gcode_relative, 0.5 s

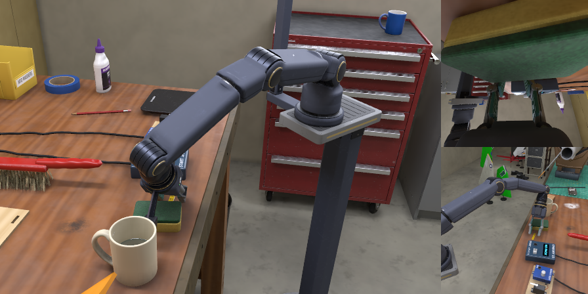R 591 25 20, -44 -44 -78, 70 -71 0, 36. Camera 995 722 604, -53 -69 -50, -80 59 3

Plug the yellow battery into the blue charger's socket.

G91 G1 X-0.1 Y-0.2 Z-2.3 A0.0 B0.0 C0.0 S0.4
